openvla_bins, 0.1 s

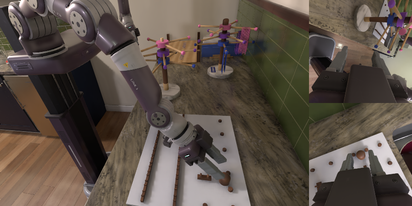R 178 176 480, 73 67 14, -39 57 -73, 42. L -103 -329 1029, 35 91 -24, -6 -23 -97, 66. Base. Camera 508, -11 -82 -57

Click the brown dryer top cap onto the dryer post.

133 134 131 128 128 128 113 128 128 128 128 128 128 179 128 128 128
